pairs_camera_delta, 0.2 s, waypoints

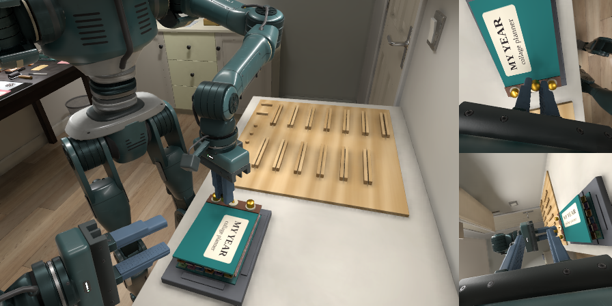R -102 121 450, 77 -27 57, -1 90 44, 40. L -11 85 643, 6 83 55, -68 -37 63, 15. Base. Camera 521, -6 -83 -56

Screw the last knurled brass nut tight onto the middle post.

R: position x=+0 y=+0 z=+0 rotation rx=+0.5 ry=+0.2 rz=-0.3 | L: position x=+17 y=-4 z=+15 rotation rx=+0.2 ry=-6.9 rz=-4.4 grip=-15 | base forward=+0 left=+0 turn_left=+0.0
